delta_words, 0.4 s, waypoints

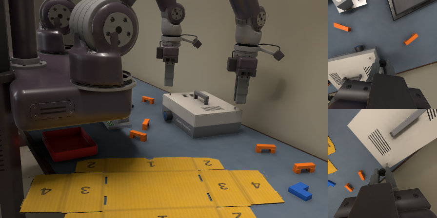R 234 248 896, 0 100 0, 5 0 100, 19. L 31 252 1069, 0 100 -1, 0 1 100, 18. Base. Camera 360, 2 31 95, 100 -6 0

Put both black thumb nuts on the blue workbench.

R right 12 down 10 near 29 cw 39 close 19 L left 5 down 64 away 53 ccw 11 close 18 B500500500
